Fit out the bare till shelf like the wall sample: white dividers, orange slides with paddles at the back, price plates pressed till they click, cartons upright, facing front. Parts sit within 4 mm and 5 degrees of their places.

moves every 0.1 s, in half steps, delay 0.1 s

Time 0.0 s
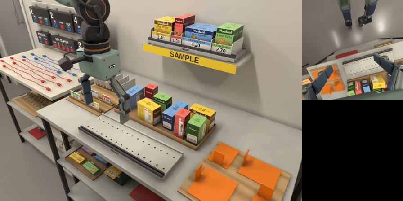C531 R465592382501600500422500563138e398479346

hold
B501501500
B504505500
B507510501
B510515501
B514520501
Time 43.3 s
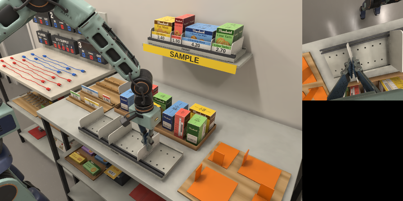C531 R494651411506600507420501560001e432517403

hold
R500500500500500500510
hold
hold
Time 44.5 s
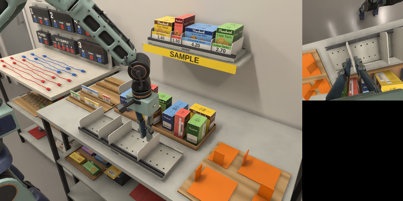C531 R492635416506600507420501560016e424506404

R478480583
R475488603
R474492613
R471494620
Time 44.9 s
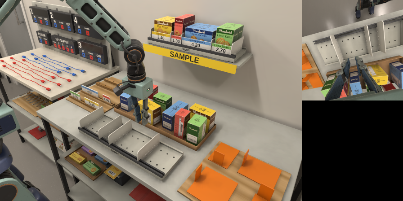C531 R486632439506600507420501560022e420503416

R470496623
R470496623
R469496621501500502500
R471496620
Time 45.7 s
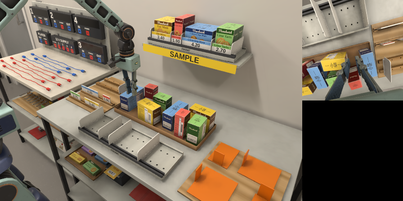C531 R473630490506600506420501560022e412508444

R471496620
R472496622
R472496622502502499500
R472498616
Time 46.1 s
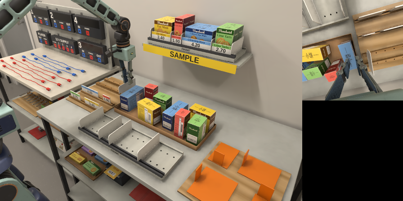C531 R466629517506600506420501561022e408517458

R478504598
R483514573
R491528548502500501500
R495534528
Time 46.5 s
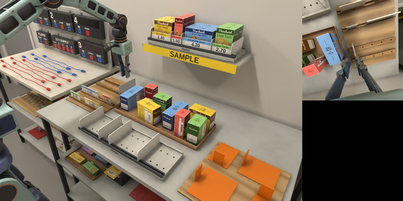C531 R462632534505600506421500561022e407528467

R501528512
R502518506
R501510502
R500506500500500500500
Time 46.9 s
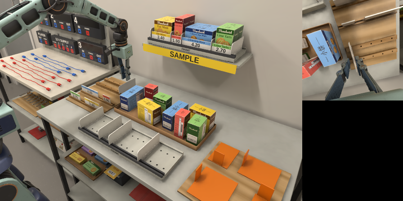C531 R462637536505600507421500561022e408532468

hold
hold
R500520500
R500540500
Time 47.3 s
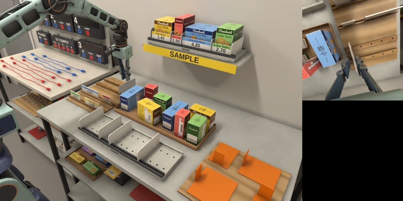C531 R462639535505600507421500561022e408533468

R502550501
R503548503
R503538503
R501526502500500500478
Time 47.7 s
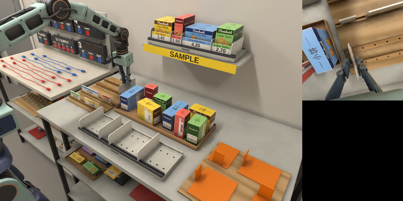C531 R462649536505600507421500561022e409539470

R501510502
hold
hold
hold
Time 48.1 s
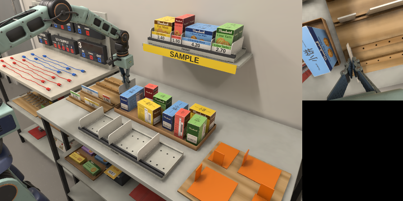C531 R462650536505600507421500561002e410541471

hold
R500496500
R500476500
R502450499
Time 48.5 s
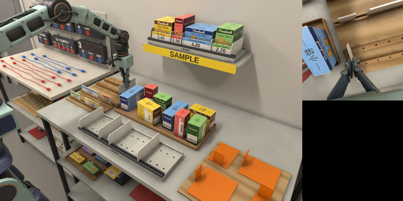C531 R462648536505600507421500561001e409539470

R501426498
R502414491
R507418479
R512432468
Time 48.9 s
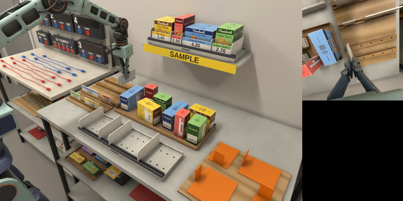C531 R463631534506600507421500561001e407528466

R516448454
R521462440
R528478422
R532490406
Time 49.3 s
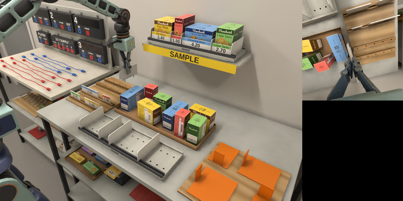C531 R469622518505600507421500561001e408518458

R536494392
R540496385
R540498385
R540498383498498501500
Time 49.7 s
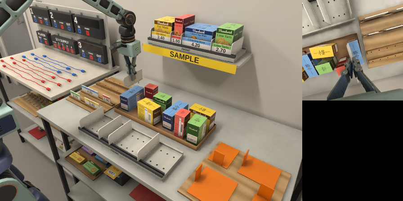C531 R477622497505600507421500561001e412509445

R540496385
R540496385499500498500
R540498385
R540496383
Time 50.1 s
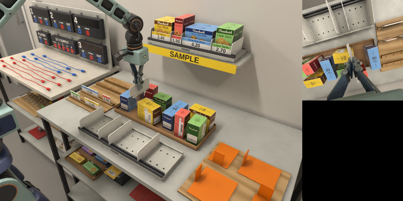C531 R486621471506600507420500560001e415505432

R542496382
R542498382
R540498385
R538498385
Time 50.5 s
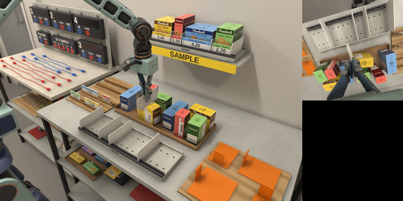C531 R496620442506600507420500560001e420504420

R540496385
R540498385
R539500387
R537500394
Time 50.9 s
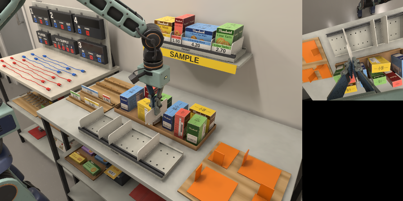C531 R504620420505600507420500560001e424507408

R533508410499498498500
R527520426
R521536442
R518548451
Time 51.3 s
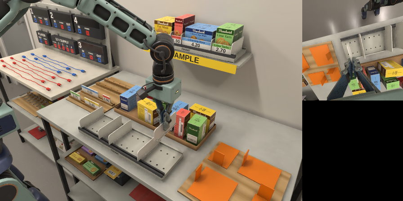C531 R510624403506600507420500560001e429513400

R512564468
R507572479
R502568491
R501554498
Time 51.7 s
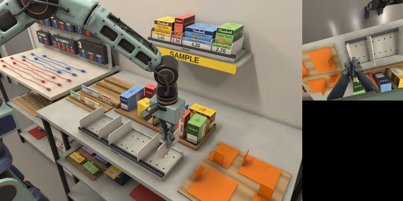C531 R512640398506600507420501560001e434522397

R500536500
R500520500
R500512500
R500506500
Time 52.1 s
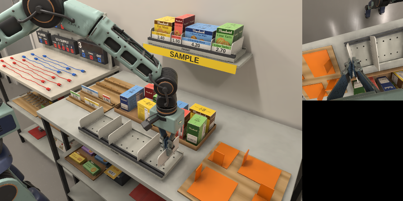C531 R512645398506600507420501560001e436525397

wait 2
R500500500
R500504500
R500508500
R500510500
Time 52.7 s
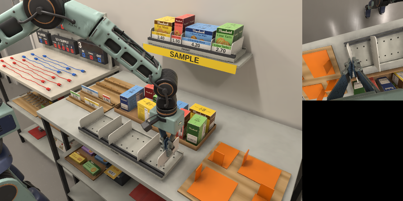C531 R512646398506600507420501560001e436526397

R500510500
R498510501
R498510501
R500510500
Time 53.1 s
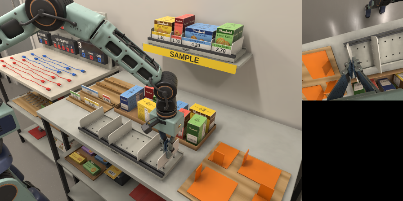C531 R512648398506600507420501560001e437527397

R500510500
R500512500
R500510500
R500510500
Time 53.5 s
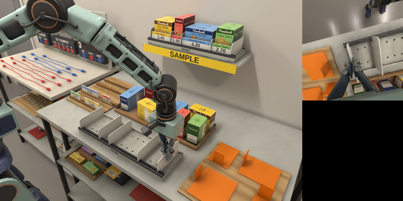C531 R512650398506600506420501560001e438528397

R500510500
hold
R498504501
hold
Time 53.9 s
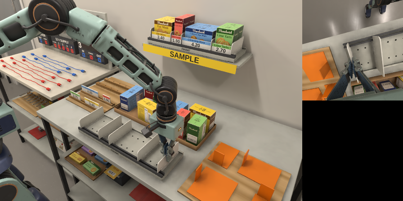C531 R512651398506600506420501560001e438529397

hold
R498504499500500500510
hold
R500504500
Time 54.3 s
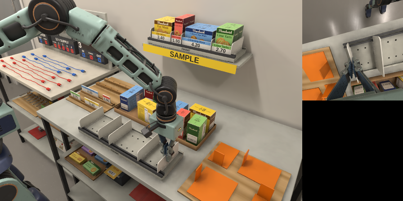C531 R512652398506600506420501560009e438529397

hold
R500490500
R499472498
R497454497
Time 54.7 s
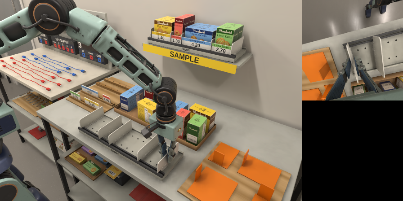C531 R512650398506600506420501560016e437527397

R497444497
R497448497
R499460498
R499478498
